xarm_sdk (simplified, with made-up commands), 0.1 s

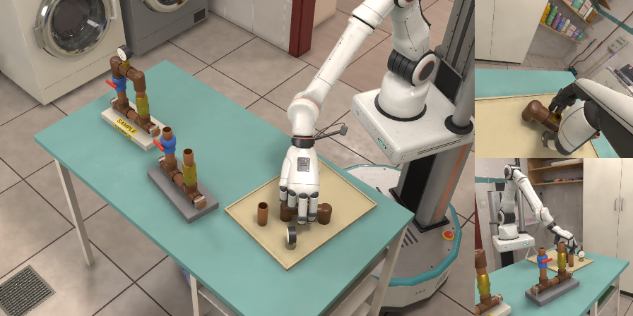R 536 263 55, 0 1 -100, 44 90 0, 52, tips 21 30 176, 34 103 178, 9 104 178, -14 57 94, -30 56 84. Base. Camera 1128 1226 1397, -26 -65 -71, -93 36 0
arm.set_servo_cartesian([536.1, 263.1, 55.2, 179.8, -0.4, 154.1])
arm.set_gripper_position(325)
arm.move_thumb(21.3, 30.0, 176.3)
arm.move_index(33.6, 103.2, 177.8)
arm.move_middle(8.8, 103.6, 178.0)
arm.move_ring(-14.1, 56.7, 94.0)
arm.move_little(-30.0, 55.5, 84.4)
base.move(0.0, 0.0, 0.0)

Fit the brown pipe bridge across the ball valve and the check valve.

arm.set_servo_cartesian([534.8, 263.7, 56.1, 179.8, -0.4, 154.1])
arm.set_gripper_position(209)
arm.move_thumb(21.3, 40.9, 176.3)
arm.move_index(33.6, 93.4, 177.8)
arm.move_middle(8.8, 92.2, 178.0)
arm.move_ring(-14.2, 56.7, 94.3)
arm.move_little(-29.7, 55.5, 84.4)
base.move(0.1, -0.2, 0.0)
